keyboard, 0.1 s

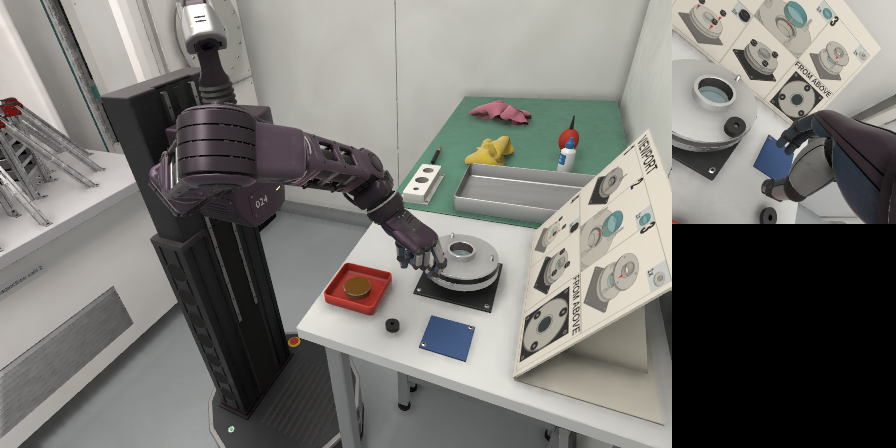R 99 464 554, 0 100 0, 86 0 -52, 39, tips 12 13 105, 20 65 105, 5 65 105, -8 34 56, -18 33 50. Base. Camera 1432, -6 54 84, 99 10 0

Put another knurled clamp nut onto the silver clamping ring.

> a6 s5 q4
